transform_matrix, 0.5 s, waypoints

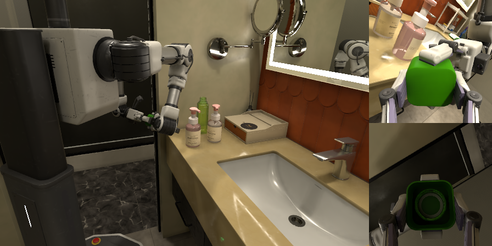R 438 -72 906, 63 73 -24, -48 13 -87, 58. L 439 -67 906, -9 -99 -9, -88 4 48, 58. Camera -481 -676 1327, 84 39 -37, 42 -91 1
right matrix: 0.609 -0.476 0.634 0.438 -0.666 0.126 0.735 -0.072 -0.430 -0.870 -0.240 0.906; gripper: 0.058
left matrix: 0.474 -0.876 -0.093 0.439 -0.123 0.038 -0.992 -0.067 0.872 0.481 -0.090 0.906; gripper: 0.058

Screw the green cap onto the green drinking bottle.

right matrix: 0.613 -0.472 0.634 0.438 -0.665 0.125 0.736 -0.072 -0.427 -0.873 -0.238 0.907; gripper: 0.080
left matrix: 0.471 -0.878 -0.090 0.440 -0.122 0.036 -0.992 -0.067 0.874 0.478 -0.090 0.905; gripper: 0.048
